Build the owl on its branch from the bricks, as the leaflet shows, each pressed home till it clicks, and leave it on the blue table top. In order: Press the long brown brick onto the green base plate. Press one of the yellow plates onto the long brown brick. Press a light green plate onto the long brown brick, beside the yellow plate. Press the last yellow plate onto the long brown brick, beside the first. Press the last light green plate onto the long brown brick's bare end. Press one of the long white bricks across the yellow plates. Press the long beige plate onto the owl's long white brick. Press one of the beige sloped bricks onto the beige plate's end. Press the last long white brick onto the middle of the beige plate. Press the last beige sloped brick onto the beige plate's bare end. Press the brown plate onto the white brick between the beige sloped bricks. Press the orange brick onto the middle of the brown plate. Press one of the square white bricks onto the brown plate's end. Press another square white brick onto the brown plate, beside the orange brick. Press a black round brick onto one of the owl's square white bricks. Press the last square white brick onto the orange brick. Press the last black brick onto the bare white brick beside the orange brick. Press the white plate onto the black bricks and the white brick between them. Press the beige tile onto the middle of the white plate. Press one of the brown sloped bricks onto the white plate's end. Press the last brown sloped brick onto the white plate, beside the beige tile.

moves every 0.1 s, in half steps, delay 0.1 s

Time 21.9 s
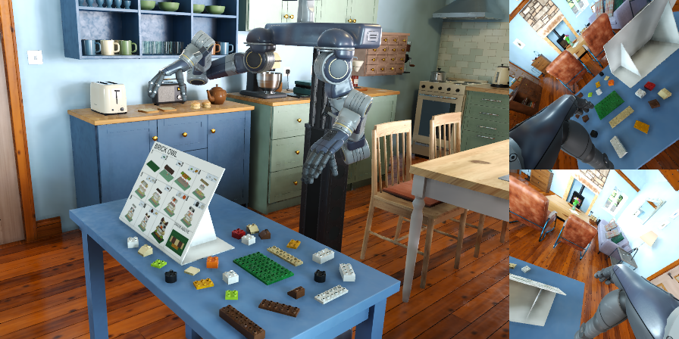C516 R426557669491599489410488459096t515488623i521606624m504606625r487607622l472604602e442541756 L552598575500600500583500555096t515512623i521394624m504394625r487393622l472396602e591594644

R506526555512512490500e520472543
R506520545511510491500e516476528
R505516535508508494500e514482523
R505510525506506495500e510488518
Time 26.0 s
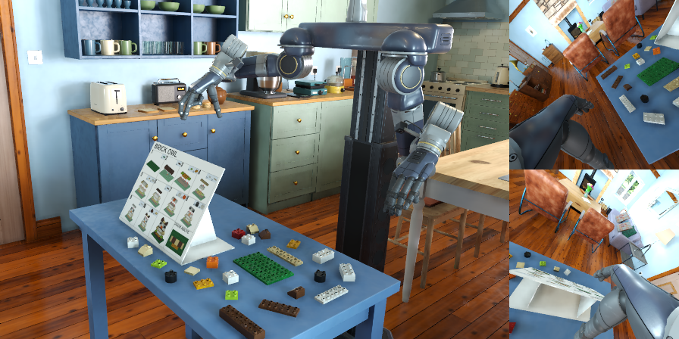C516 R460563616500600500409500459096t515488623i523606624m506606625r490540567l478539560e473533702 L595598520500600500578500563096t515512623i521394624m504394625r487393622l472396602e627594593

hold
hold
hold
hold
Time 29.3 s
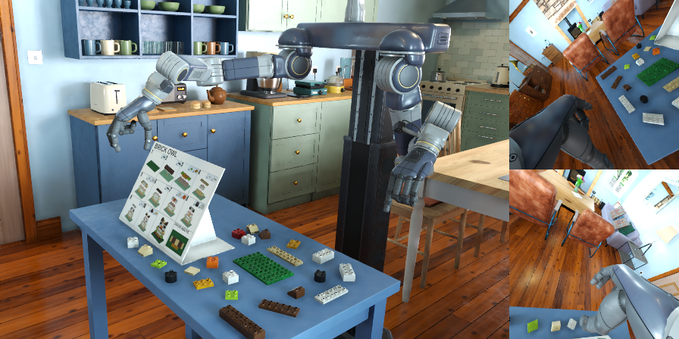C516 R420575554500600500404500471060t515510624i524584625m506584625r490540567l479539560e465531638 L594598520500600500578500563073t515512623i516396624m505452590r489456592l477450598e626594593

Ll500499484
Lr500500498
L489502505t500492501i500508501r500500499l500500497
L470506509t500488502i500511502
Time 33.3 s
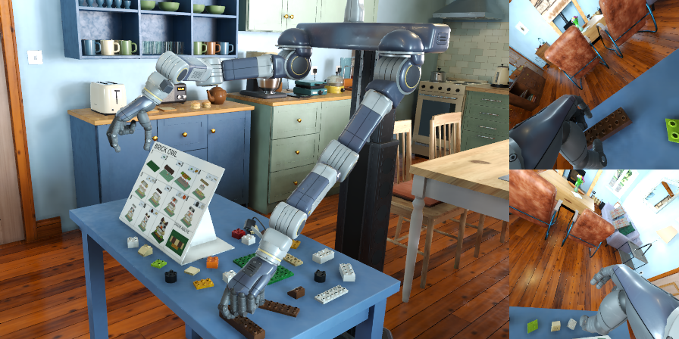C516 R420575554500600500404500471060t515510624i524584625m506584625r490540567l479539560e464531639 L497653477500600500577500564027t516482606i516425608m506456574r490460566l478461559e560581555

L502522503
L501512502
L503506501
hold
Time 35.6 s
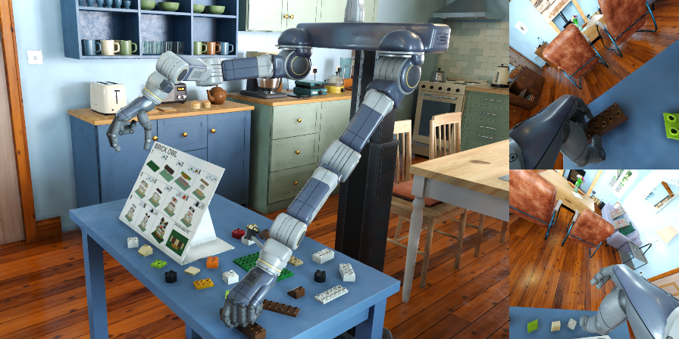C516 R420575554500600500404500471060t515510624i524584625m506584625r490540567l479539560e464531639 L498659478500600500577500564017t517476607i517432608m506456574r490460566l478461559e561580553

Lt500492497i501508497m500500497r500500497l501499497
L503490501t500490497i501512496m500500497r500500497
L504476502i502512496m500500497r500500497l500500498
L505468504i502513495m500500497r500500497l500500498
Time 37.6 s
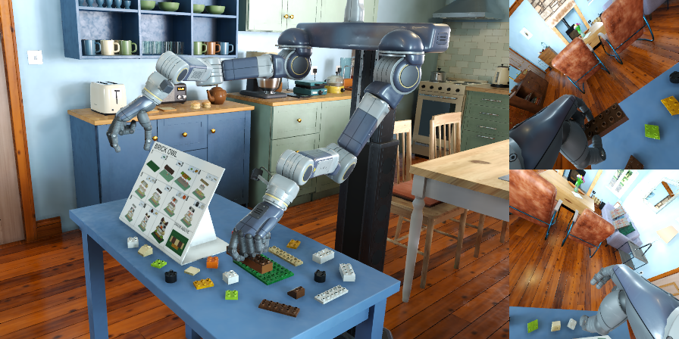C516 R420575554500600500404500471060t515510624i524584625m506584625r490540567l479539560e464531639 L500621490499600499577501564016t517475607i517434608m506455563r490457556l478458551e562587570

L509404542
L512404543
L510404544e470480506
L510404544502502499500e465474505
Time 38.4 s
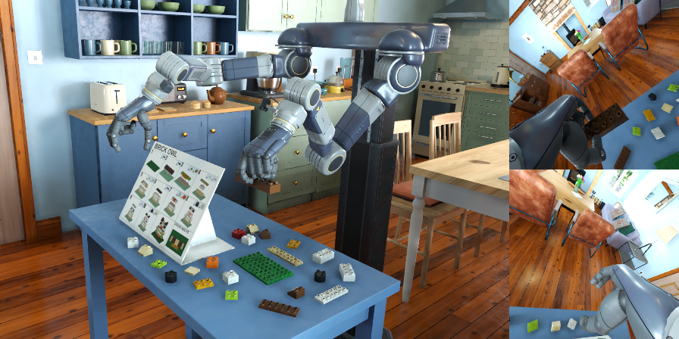C516 R420575554500600500404500471060t515510624i524584625m506584625r490540567l479539560e464531639 L504582508499600500578501562016t517475607i517434608m506455563r490457556l478458551e554581574

L505468514
L504482509
L503492505
L502496503
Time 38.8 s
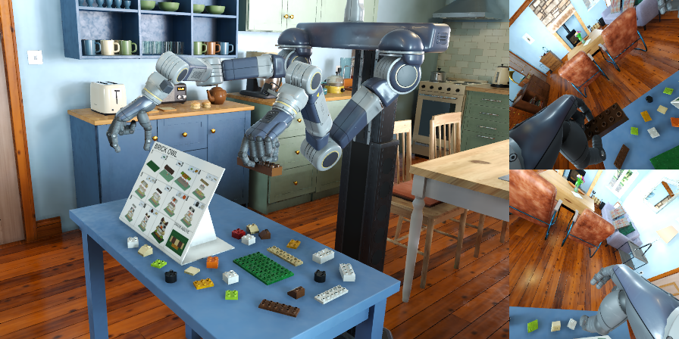C516 R420575554500600500404500471060t515510624i524584625m506584625r490540567l479539560e464531639 L505575512500600500578500562016t517475607i517434608m506455563r490457556l478458551e551578573

hold
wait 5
L502500499
hold
L503500501
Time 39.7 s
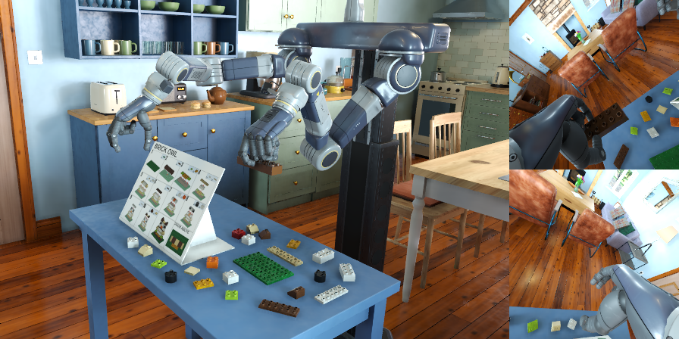C516 R420575554500600500404500471060t515510624i524584625m506584625r490540567l479539560e464531639 L505575512500600500578500562016t517475607i517434608m506455563r490457556l478458551e551578573

hold
hold
L519486499
L539474497
L564478495
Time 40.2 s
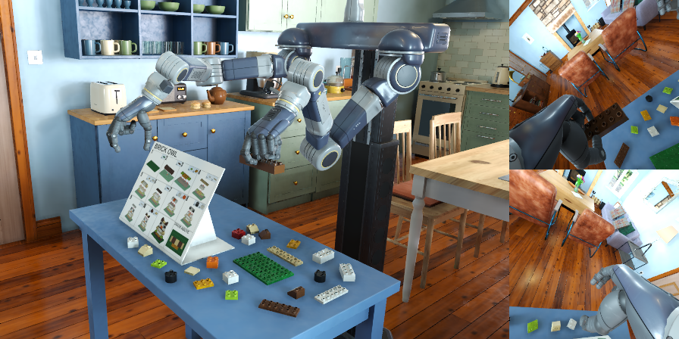C516 R420575554500600500404500471060t515510624i524584625m506584625r490540567l479539560e464531639 L507573512500600500578500562016t517475607i517434608m506455563r490457556l478458551e551578573

L586490495
L599502496
L603510495e523518487
L606518496e527520489
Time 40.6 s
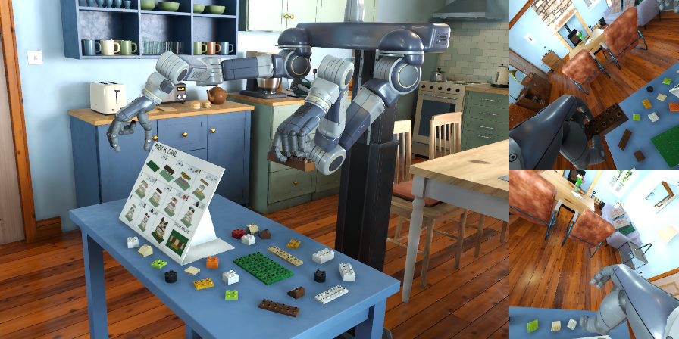C516 R420575554500600500404500471060t515510624i524584625m506584625r490540567l479539560e464531639 L526572511499600500578501562016t517475607i517434608m506455563r490457556l478458551e554580570

L603522498502502499500e524518493
L601526499e492496513
L599532500e456472525
L595540505e451464521
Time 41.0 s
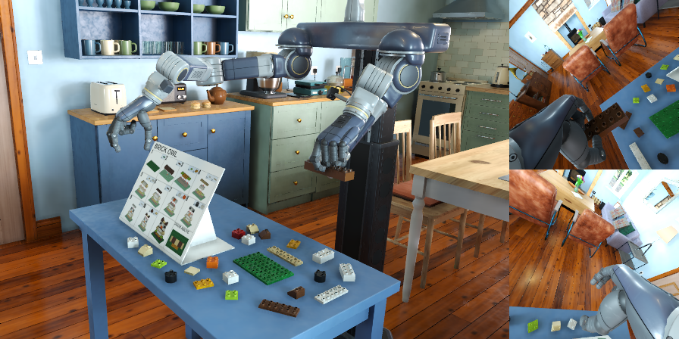C516 R420575554500600500404500471060t515510624i524584625m506584625r490540567l479539560e464530639 L548577510499600500579501562016t517475607i517434608m506455563r490457556l478458551e557583570

L593548509e462468509
L588556513499502498500e491492501
L581562515e521520505
L567572520e532532526
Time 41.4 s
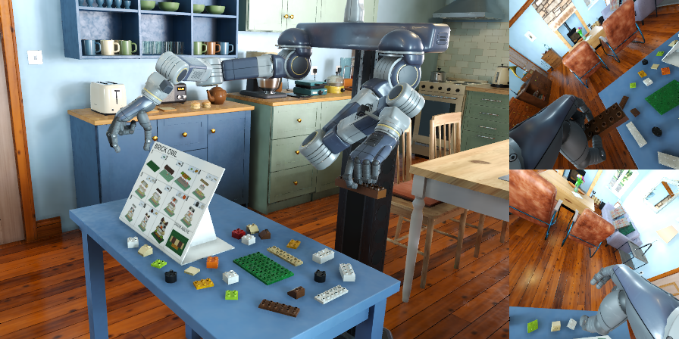C516 R420575554500600500404500471060t515510624i524584625m506584625r490540567l479539560e464531639 L568588512499600500579501561016t517475607i517434608m506455563r490457556l478458551e550578572

L550582527e525526551
L522588533e507508575
L497590538e489484587
L473586542e471462590
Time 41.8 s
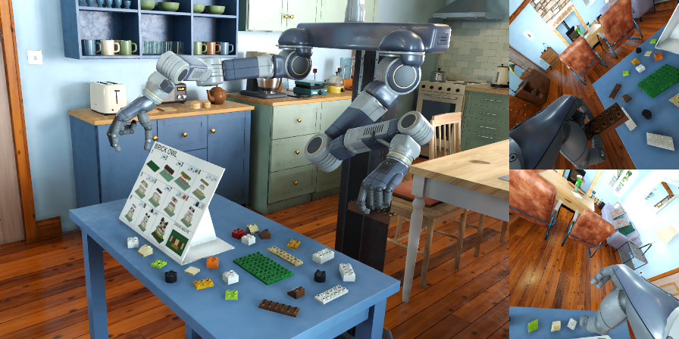C516 R420575554500600500404500471060t515510624i524584625m506584625r490540567l479539560e464531639 L576607517499600500579501561016t517475607i517434608m506455563r490457556l478458551e555582582

L454580543
L440572540
L433566541
L428558539
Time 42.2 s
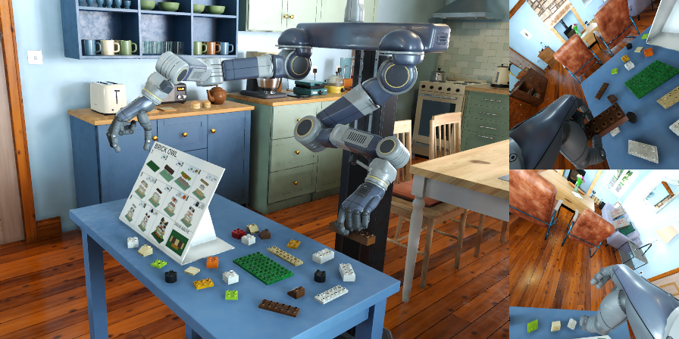C516 R420575554500600500404500471060t515510624i524584625m506584625r490540567l479539560e465531638 L564624526499600500579501561016t517475607i517434608m506455563r490457556l478458551e548572601

L422552538
L418550536499502498500
L416546533
L415542531e490460524
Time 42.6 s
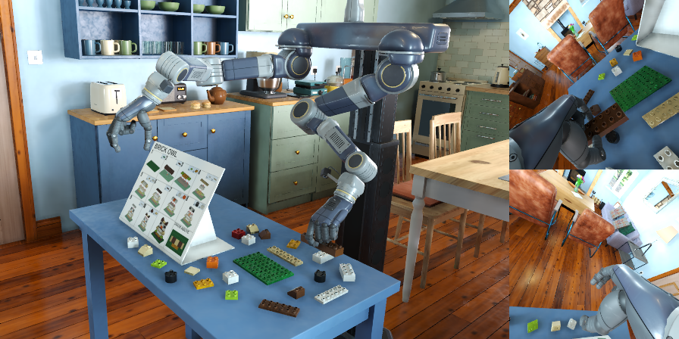C516 R420575554500600500404500471060t515510624i524584625m506584625r490540567l479539560e464531638 L547636535500600500580500560016t517475607i517434608m506455563r490457556l478458551e546561614

Re500494500 L412540531e488464515
L412538531500500500500e492472510
L412534531e492478503
L421530527e491482497
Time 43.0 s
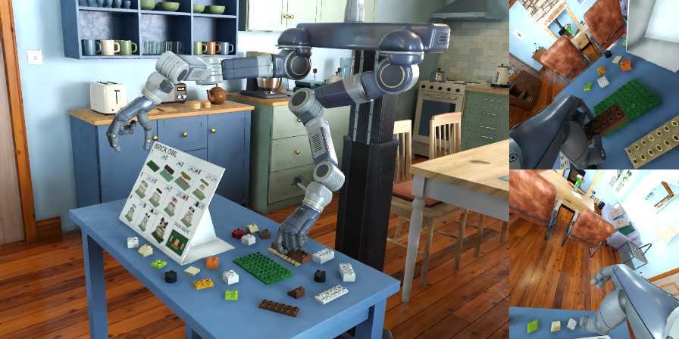C516 R420575554500600500404500471060t515510624i524584625m506584625r490540567l479539560e464530639 L527645541501600500580499560016t517475607i517434608m506455563r490457556l478458551e544554619

L434524521e490488492
L451516514e492494491
L466512511e493496493
L483506507
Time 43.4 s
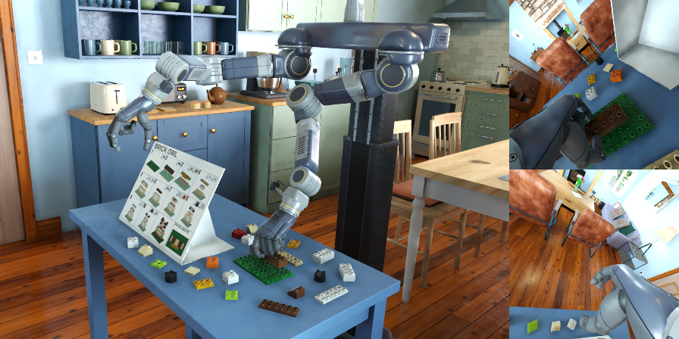C516 R420575554500600500404500471060t515510624i524584625m506584625r490540567l479539560e464530639 L513650546501600500580500560016t517475607i517434608m506455563r490457556l478458551e542551618

L493504504
L498502501
hold
hold
hold
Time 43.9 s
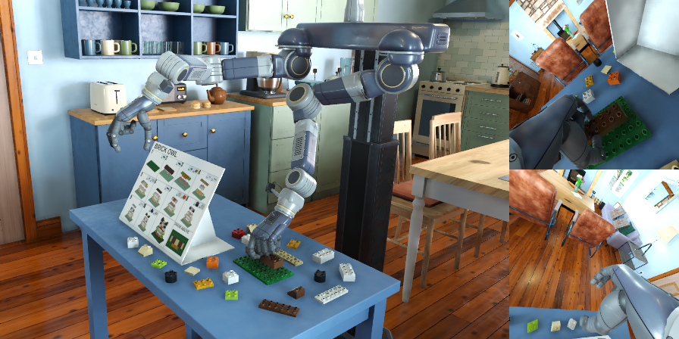C516 R420575554500600500404500471060t515510624i524584625m506584625r490540567l479539560e464530639 L511651546500600500580500560016t517475607i517434608m506455563r490457556l478458551e542550618

hold
L503498501t499490495
hold
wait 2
L502514499503502501500
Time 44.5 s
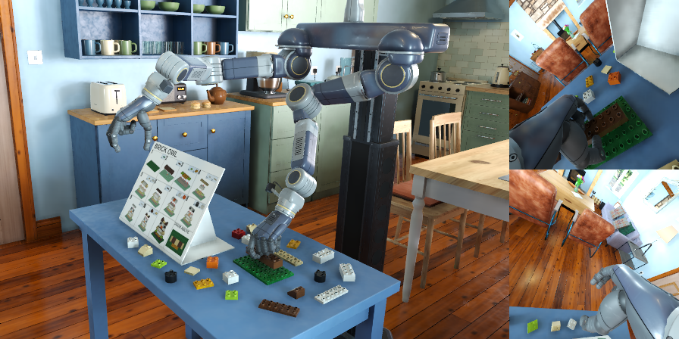C516 R420575554500600500404500471060t515510624i524584625m506584625r490540567l479539560e464530639 L511651546500600500580500560016t517475607i517433609m506455563r490457556l478458551e542550618

L501526497504504502500
L501520497
L502510499
L503506501
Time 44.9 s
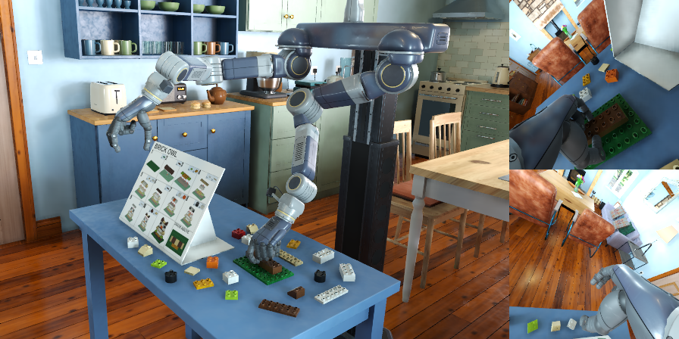C516 R420575554500600500404500471060t515510624i524584625m506584625r490540567l479539560e464530639 L511655546500600502581499559016t517475607i517433609m506455563r490457556l478458551e543554616

L503506501
L502504499
L502504499502500499500
hold
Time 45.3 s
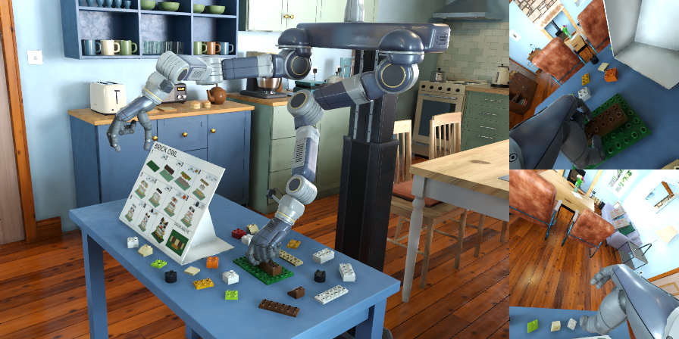C516 R420575554500600500404500471060t515510624i524584625m506584625r490540567l479539560e464530639 L511656546499600501581500559016t517475607i517433609m506455563r490457556l478458551e543555616

hold
L503504501
hold
hold
L503498501500498500500
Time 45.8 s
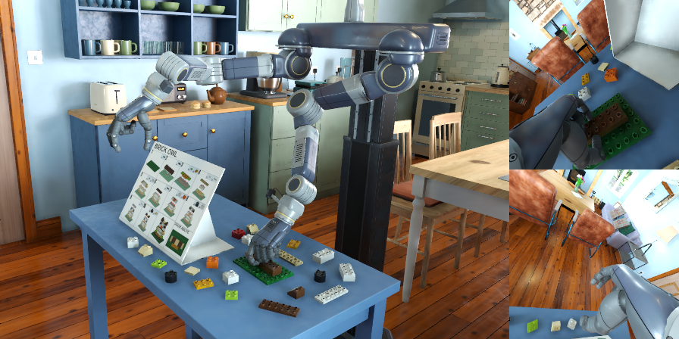C516 R420575554500600500404500471060t515510624i524584625m506584625r490540567l479539560e464530639 L511656546500600502581499559016t517475607i517433608m506455563r490457556l478458551e543555615

L503494501498496501500
hold
L503500501
L501504502
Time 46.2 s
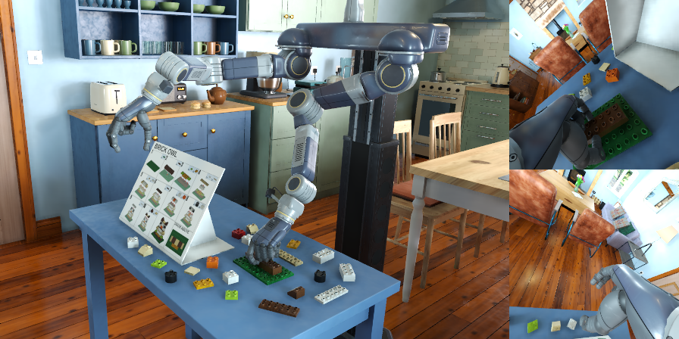C516 R420575554500600500404500471060t515510624i524584625m506584625r490540567l479539560e464530639 L511655546499600501580500560016t517475607i517433609m506455563r490457556l478458551e543554616

L501508502
hold
hold
hold
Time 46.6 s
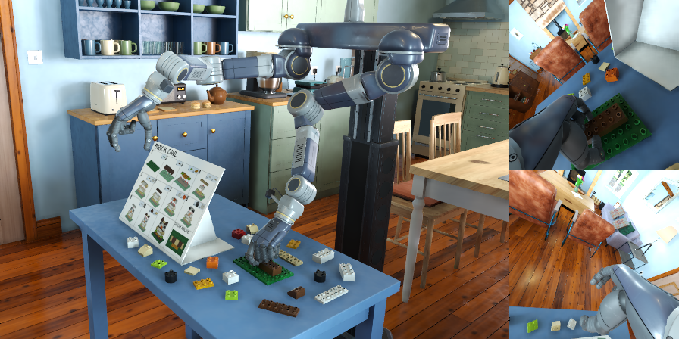C516 R420575554500600500404500471060t515510624i524584625m506584625r490540567l479539560e464530639 L511656546499600501580500561016t516475607i517433609m506455563r490457556l478458551e543555616

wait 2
Lt500495498i501507497
L503502501t500501500i500501500
Lt500502500i500499500
L503500501t500503500i500497500
L503498501t499504501i499496500
L503494501t499505500i499493499m500501503r500501502l500501501
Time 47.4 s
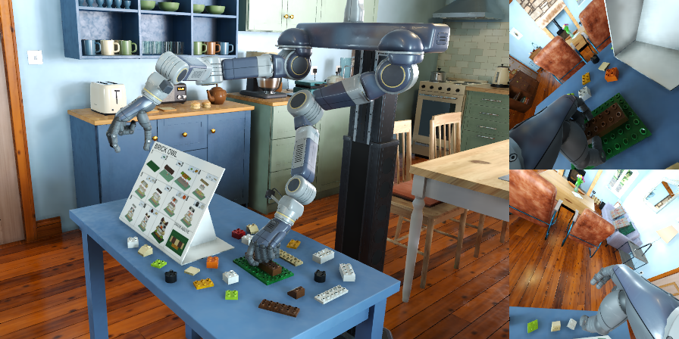C516 R420575554500600500404500471060t515510624i524584625m506584625r490540567l479539560e464530639 L511656546499600501580500560020t516478607i517431609m506455563r490457556l478458551e543555616

L504480499498502501500t500502500i500495499m500501506r500504504l501502505
L506468501497504499500i500498499m500500506r500501505l500501504e491476504
L504476502m500500506r500501503l501502504
Lm500500505r500499504l501501504
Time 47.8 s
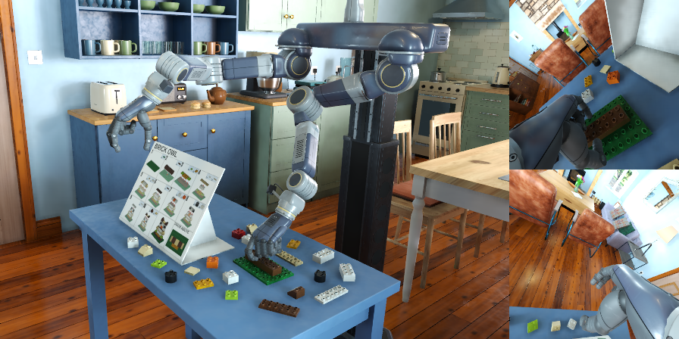C516 R420575554500600500404500471060t515510624i524584625m506584625r490540567l479539560e464530639 L511652546499600500581500559025t516481607i517425608m506456569r490459560l478460555e543552617

Lm500501504l501501504
Lr500500503
L502500499500504500500t500497500i500504500m500500502r500501503
L502500499500522500500t501496500i501505500m500500501
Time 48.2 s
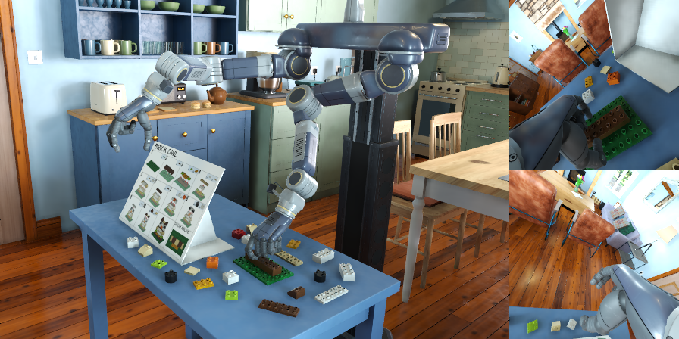C516 R420575554500600500404500471060t515510624i524584625m506584625r490540567l479539560e464530639 L511652546500600500581500559024t516480607i516426607m506457574r490459564l479461559e542551617

L502498499500546500500i501505500
L502498499500572500500t500497499i500505500e519562470
L502500499500592500500t500497499i500505500e520574450
L502500499501602502500t500497500i500505500
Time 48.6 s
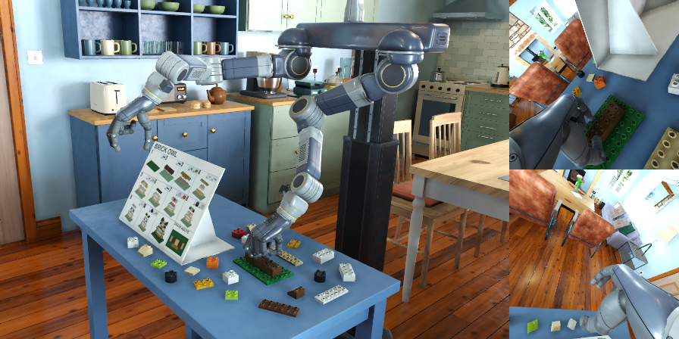C516 R420575554500600500404500471060t515510624i524584625m506584625r490540567l479539560e464530639 L511652546500600500598500521016t517476606i517433608m506457574r490460566l479461559e545559615

L503500501501604502500t501497500i501505500e518568423
L506500501500602500500t501497500i501505500
L506500501501596502500t500497500i500505500e504534417
L506500501503580501500t500497500i500505500
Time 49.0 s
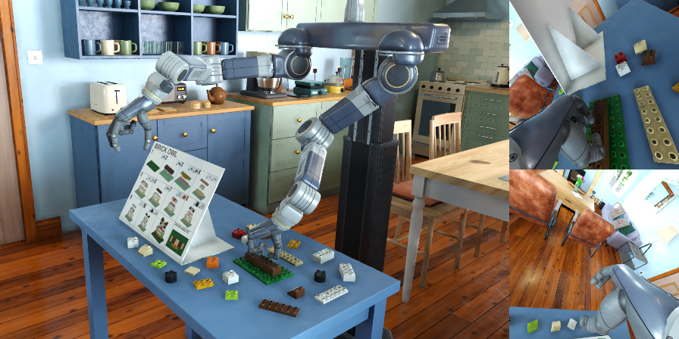C516 R420575554500600500404500471060t515510624i524584625m506584625r490540567l479539560e464530639 L511652546500600499584499446009t518472606i518439608m506457574r490460566l479461559e549574600

L503500498500558500500t500496500i500504500
L512502482500532500500t500496500
L520502469t500496500
L514506478t500496500i500501500
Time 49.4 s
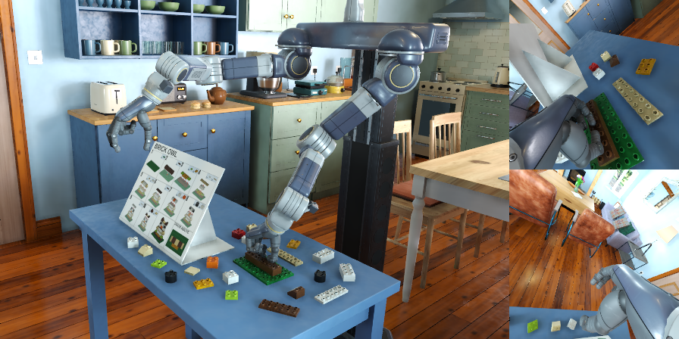C516 R420575554500600500404500471060t515510624i524584625m506584625r490540567l479539560e464530639 L513652543500600500559500419002t517467606i518443608m506457574r490460566l479461559e550577588

L504512492t500496500
L502516499t500500499i500502499
L501522502t500496498i501507497m500500498r500500498l500499499e498500489
L501530502t500492496i502511494m500500497r500500497l501500497
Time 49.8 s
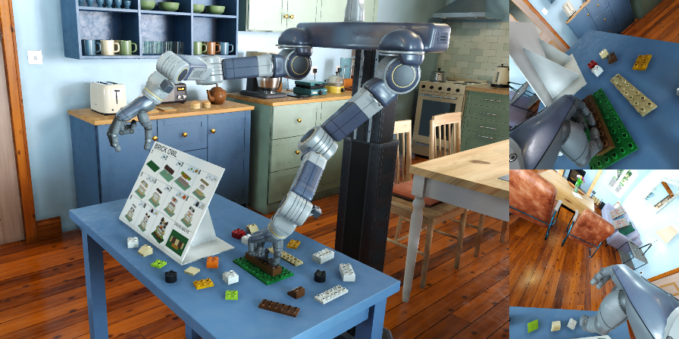C516 R420574554500600500404500471060t515510624i524584625m506584625r490540567l479539560e464530639 L514654541500600500559500419000t518463604i519444607m506457574r490460566l479461559e550578584

L504536499t501488494i502512494m500500497r500500497l501500497
L506538498t501488495i502510495m500500497r500500497l501500497
L507538500m500500497r500500497
L507538500m500500497r500500497l500500498
